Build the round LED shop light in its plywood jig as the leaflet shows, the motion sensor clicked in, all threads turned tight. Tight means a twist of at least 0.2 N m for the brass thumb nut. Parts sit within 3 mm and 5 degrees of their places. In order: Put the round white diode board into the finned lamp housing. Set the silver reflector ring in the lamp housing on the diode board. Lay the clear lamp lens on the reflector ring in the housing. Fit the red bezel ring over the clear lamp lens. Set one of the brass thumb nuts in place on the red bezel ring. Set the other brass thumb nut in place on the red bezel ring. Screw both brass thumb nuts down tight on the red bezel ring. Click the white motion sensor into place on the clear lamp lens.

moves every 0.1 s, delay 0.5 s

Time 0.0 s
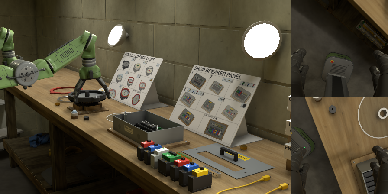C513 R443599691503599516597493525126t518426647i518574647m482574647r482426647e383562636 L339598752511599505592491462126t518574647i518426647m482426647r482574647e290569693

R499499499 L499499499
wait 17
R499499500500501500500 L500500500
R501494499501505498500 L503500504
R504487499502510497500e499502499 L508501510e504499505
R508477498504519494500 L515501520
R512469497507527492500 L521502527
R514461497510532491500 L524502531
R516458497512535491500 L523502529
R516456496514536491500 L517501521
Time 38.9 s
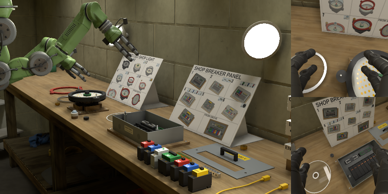C513 R488551693569572504506500400126t518426647i518574647m482574647r482426647e391558673 L412594806555571544563500422096t518556647i518444646m482444646r482556646e318590751

L492550512499486501500
L496549505499488501500
L498538501500491501500
L499523500500495500500
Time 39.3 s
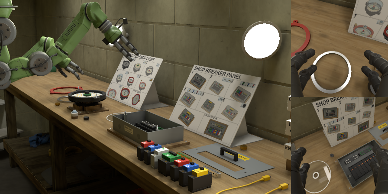C513 R488551693569572504506500400126t518426647i518574647m482574647r482426647e391558673 L399597827544573553578499437096t518556647i518444646m482444646r482556646e318590754

L499509500500498500500
L498503500500499500500
hold
hold
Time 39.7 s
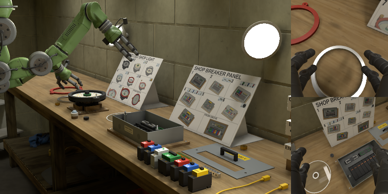C513 R488551693569572504506500400126t518426647i518574647m482574647r482426647e391558673 L396617832532574559588500452096t518556647i518444646m482444646r482556646e316594753

L500504499
L501509500
L501515500
L500517500t500502500i500498500m500498500r500502500
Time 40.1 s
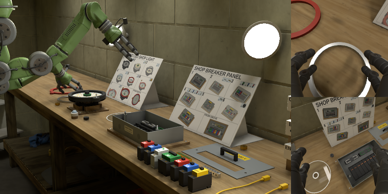C513 R488551693569572504506500400126t518426647i518574647m482574647r482426647e391558673 L395621833530574560590500456096t518556647i518444646m482444646r482556646e316596753

L499515500t500507500i500493500m500493500r500508500
L499510500t500512500i500488500m500488500r500512500
L499504499500500500500
L499501499m500493500r500507500
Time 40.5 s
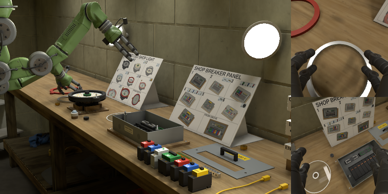C513 R488551693569572504506500400126t518426647i518574647m482574647r482426647e391558673 L396623832530574560590500455096t518556647i518444646m482444646r482556646e316596753

Lm500492499r500509499
Lm500491498r500510498
Lm500490497r500511497
Lm500489497r500513497
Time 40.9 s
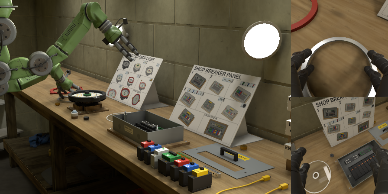C513 R488551693569572504506500400126t518426647i518574647m482574647r482426647e391558673 L396628833530574560590500455115t518566647i518435647m482438647r482562647e315597752

Lm500488496r500514496
L499500500m500487496r500515495
L499495500m500485495r500517494
L499487500m500484495r500518494
L499473500m500483494r500519493
L499465499m500482494r500520493
L499468499m500481493r500521492
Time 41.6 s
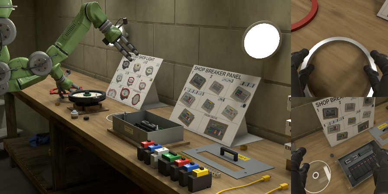C513 R488551693569572504506500400126t518426647i518574647m482574647r482426647e391558673 L396628833530574560590500455121t518569647i518432646m482437648r482562649e315597752

L499478499m500479492r500522491
L499489500m500478492r500523491
Lm500477491r500525490
Lm500476490r500526489
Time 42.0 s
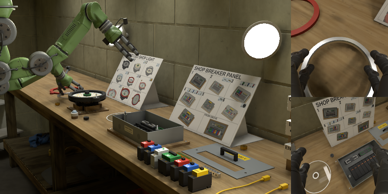C513 R489551693569572504506500400126t518426647i518574647m482574647r482426647e391558673 L396621833530574560590500455121t518569647i518432646m482438649r482562649e316596753

Lm500475490r500527489
L499497499m500474489r500528488
L499490499500502500500m500472488r500529488
L500481498500504500500m500471487r500530487
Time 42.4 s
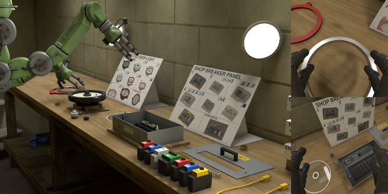C513 R488551693569572504506500400126t518426647i518574647m482574647r482426647e391558673 L396614833530574560590500456121t518569647i518432646m482438649r482562648e318594754

L501466497500508500500m500470487
L502454494500511500500m500468486r500531486
L507453484500514500500m500467485r500532485
L514462473500515500500m500466485r500533485
L522477460500515500500m500465484r500534484
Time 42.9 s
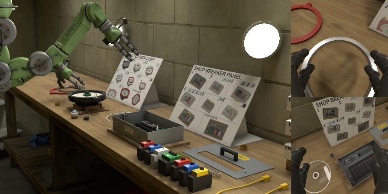C513 R488551693569572504506500400126t518426647i518574647m482574647r482426647e391558673 L396613833530574560589500455121t518569647i518432646m482438649r482563648e318594754

L528490450499515500500m500464483r500535483
L531498445499515500500m500463482r500536482
L532502444500515499500m500461481r500537482
L532508443500516499500m500460480r500538481
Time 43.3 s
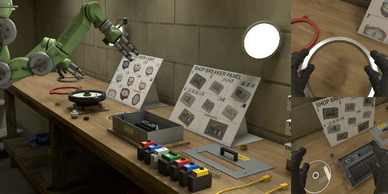C513 R488551693569572504506500400126t518426647i518574647m482574647r482426647e391558673 L398596829539574555581500442121t518569647i518432646m482438648r482563648e320589756

L531512444499516500500m500460480r500539480
L529517448499515500500m500459479r500540479
L526520454499513499500m500458478r500541478
L519521465499510499500r500542478
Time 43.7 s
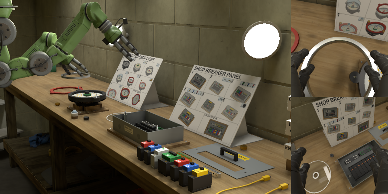C513 R488551693569572504506500400126t518426647i518574647m482574647r482426647e391558673 L409590810549574545567501426121t518569647i518432646m482438648r482563648e321587754

L512519478500507499500m500457477r500543477
L505515489r500544477
L500509497m500456476r500544476
L499504500499500500500m500456475r500545475
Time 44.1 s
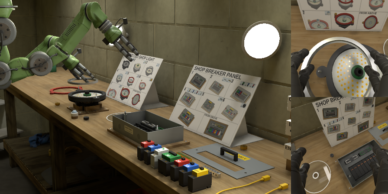C513 R488551693569572504506500400126t518426647i518574647m482574647r482426647e391558673 L423595786558575533549501413121t518569647i518432646m482438648r482562648e323589750

hold
L499500500
hold
hold
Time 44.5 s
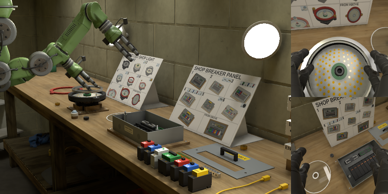C513 R489551693569572504506500400126t518426647i518574647m482574647r482426647e391558673 L429603776561574527540501408121t518569647i518432646m482437648r482562648e322591748

hold
L498500500
L498502499
L498504499
L498506499
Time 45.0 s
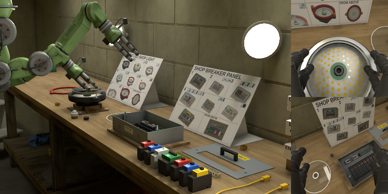C513 R489551693569572504506500400126t518426647i518574647m482574647r482426647e391558673 L429604776561574527540500408121t518569647i518432646m482437649r482562648e322592748

L499507500
L499509500
L499510500t500495500i500504500m500476489r500523490
L499508500t500490500i500509500m500497497r500506497
L499504500t500489500i500511500m500505498r500500498
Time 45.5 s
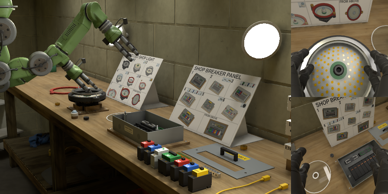C513 R489551693569572504506500400126t518426647i518574647m482574647r482426647e391558673 L429605775561575527540500408121t518569647i518432646m482437649r482562648e322592748

Lt500497499i500505500m500502499r500497499
Lt500499500i500504500m500505500r500495500
hold
Lt500498500
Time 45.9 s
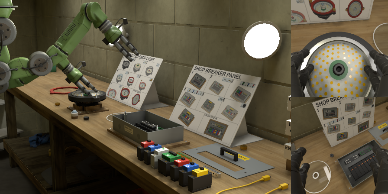C513 R489551693569572504506500400126t518426647i518574647m482574647r482426647e391558673 L429609775561575527540500408116t518566647i518434646m482437648r482561648e320593748

L499502500t500498500i500507501m500507501r500492501
Lt500484501i500527500m500528501r500472501
Lt500470499i500545494m500548495r500452495
L499502500500500500500t500502500i500492500m500498500r500503500
L499503500i500477500m500480499r500521499
Lm500466499r500536499
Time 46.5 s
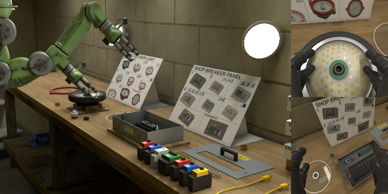C513 R488551693569572504506500400126t518426647i518574647m482574647r482426647e391558673 L429610775561574527540500408100t518559647i518443646m482440646r482560646e320593748

Lm500476497r500526497
Lt500502499m500484497r500517497
R499500501t500503500i500497500m500497500r500503500 Lr500509498
R498506504500499500500t500508500i500492500m500492500r500508500e501507501 L498499500m500493499r500506498e500499500
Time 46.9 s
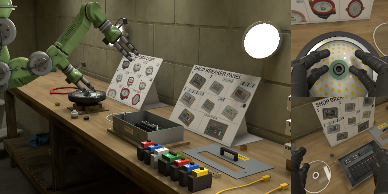C513 R488551693569572504506500400126t518426647i518574647m482574647r482426647e391558673 L429610775561574527540500408049t518538647i518473646m482470646r482528646e320593748

R497514508500498500500t500512500i500488500m500488500r500512500e501514503 L498496500m500494499r500505499e500496500
R497527516500497500500t500510500i500489500m500489500r500511500 L498487501m500495499r500504499e504495501
R496539523500496500500t500508500i500489500m500489500r500511500 L497477504500499500500m500497499r500503499
R496548527500494500500t500506500i500489500m500489500r500511500 L493468513500497500500m500499499r500502499
